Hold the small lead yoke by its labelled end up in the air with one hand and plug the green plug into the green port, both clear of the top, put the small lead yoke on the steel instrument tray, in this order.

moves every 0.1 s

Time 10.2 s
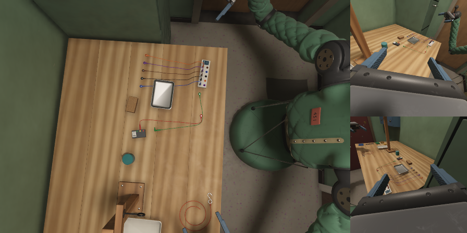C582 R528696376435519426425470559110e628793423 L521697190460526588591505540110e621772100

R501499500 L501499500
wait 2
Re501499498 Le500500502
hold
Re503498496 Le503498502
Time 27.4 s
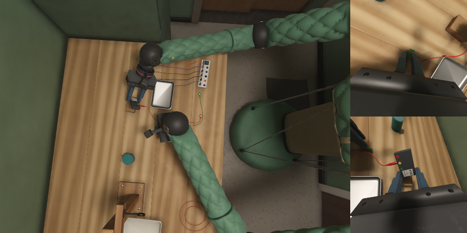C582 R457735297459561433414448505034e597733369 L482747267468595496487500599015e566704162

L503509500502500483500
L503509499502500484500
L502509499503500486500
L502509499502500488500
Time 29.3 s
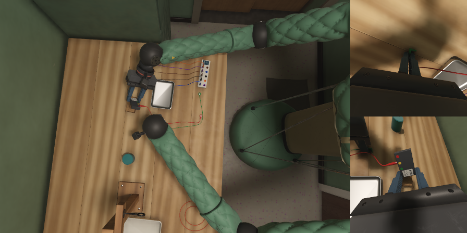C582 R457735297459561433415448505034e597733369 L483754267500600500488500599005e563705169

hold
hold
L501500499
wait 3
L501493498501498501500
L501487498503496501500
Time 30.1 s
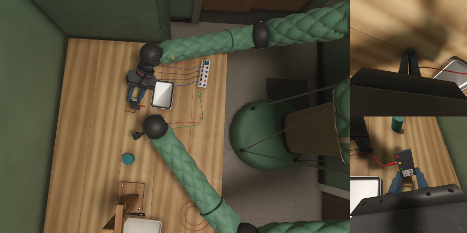C582 R457735297459561433414448505034e597733369 L483754267499600500487500599005e563705169

L501483498505494502500
L502482499506492503500
L501480499508489503500
L501479501510487503500
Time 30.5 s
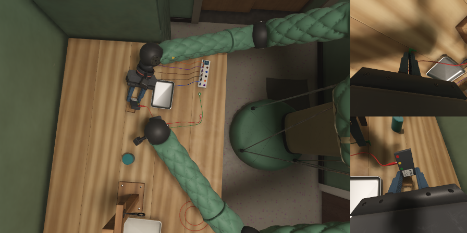C582 R457735297459561433415448505034e597733369 L483746267495599509475490596005e566706165

L500478504512485503500
L499479508512485502500
L498482513513485502500
L498484517513486501500
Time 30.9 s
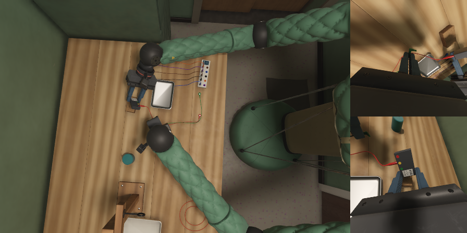C582 R457735297459561433415448505034e597733369 L482738271488596525455472585005e571711164

L498488519513486501500
L497489520513486500500
L497492520513486500500
L497491521514486499500e512518521
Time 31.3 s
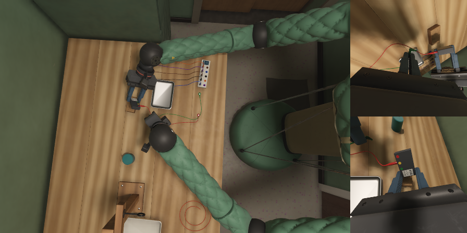C582 R457735297459561433415448505034e597733369 L481734279482590540439458567005e576717170

L497492520514487499500e513518522
L497492520514487498500
L497492520514488498500
L497493521515488497500
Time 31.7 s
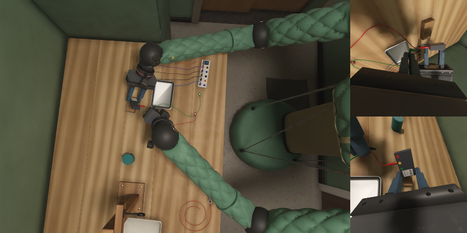C582 R457735297459561433415448505034e597733369 L479731289476581554426449543005e582725179

L496493520515488497500
L495494521515488496500
L492497517514490496500
L490500513513492497500
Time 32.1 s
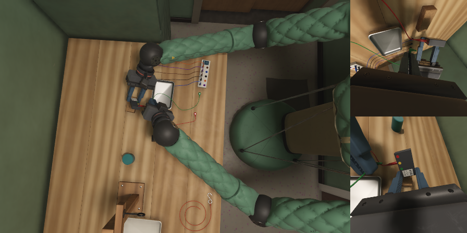C582 R457735297459561433415448505034e597733369 L476729297470569565417447519005e588731188

L488505506511493497500
L487508500508494498500
L488508497504497499500
L491507497502499500500
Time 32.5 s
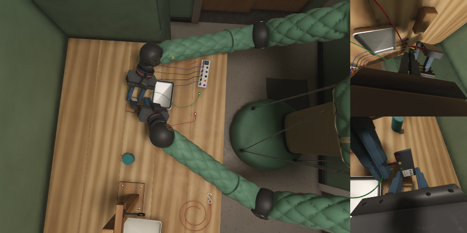C582 R457735297459561433415448505034e597733369 L471732299467562571415448506005e591733193

L495503498
L500500499
hold
hold
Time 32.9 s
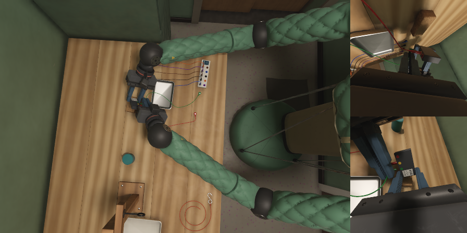C582 R457735297459561433415448505034e597733369 L469734299467562571415448505005e590733193

hold
hold
hold
hold
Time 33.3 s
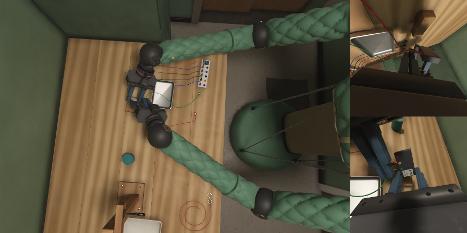C582 R457735297459561433415448505034e597733369 L469734299467562571415448505005e590733193

hold
hold
L500499498500500499500
hold
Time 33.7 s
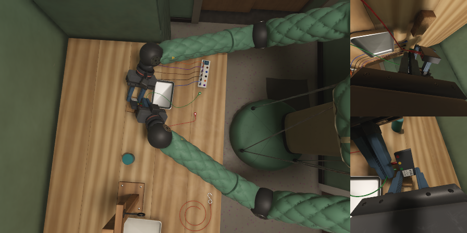C582 R457735297459561433415448505034e597733369 L469734298467562571414449505005e590733193

L499498499500501499500
L498497499
L498497499
L499497499
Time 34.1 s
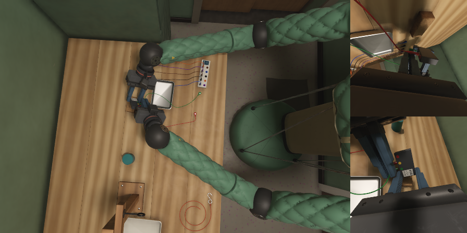C582 R457735297459561433414448505034e597733369 L468734298469562571414450506005e589732194

hold
hold
hold
hold
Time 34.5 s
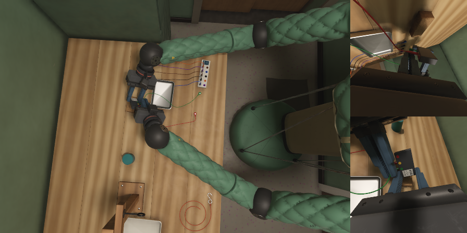C582 R457735297459561433415448505034e597733369 L468734298468562571414450506005e589732194

hold
L501497500
hold
hold
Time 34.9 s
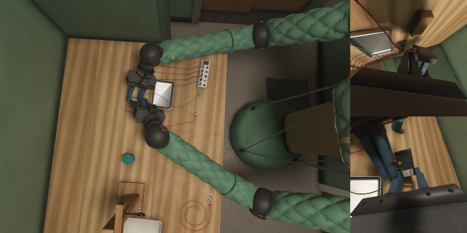C582 R457735297459561433415448505034e597733369 L468733299468562571414450506005e588732194

L501498499
L500497499
L499497499
L499497500
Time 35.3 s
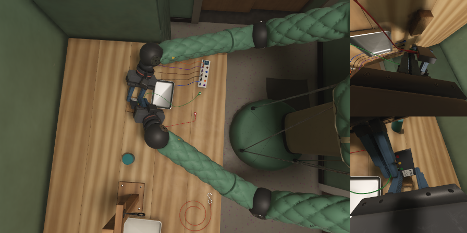C582 R457735297459561433415448505034e597733369 L467733298468562571414450506005e588732194

L499497500
hold
hold
hold
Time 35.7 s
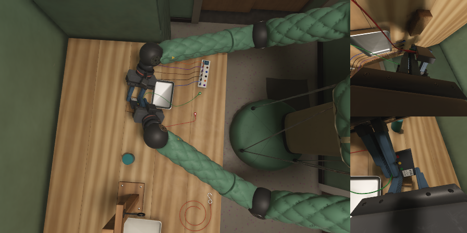C582 R456735298459561433415448505034e597733369 L467733299469563571414450506005e588731194

hold
hold
L499497499500500501500
L497496499500500502500
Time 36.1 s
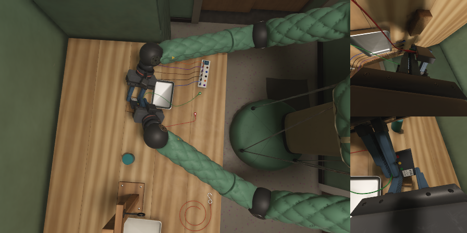C582 R456735297459561433415448506034e597733369 L467733299468563571414450506005e587731194

L496496499500501503500
L496495499
L495495499500500502500
L495495500500500503500
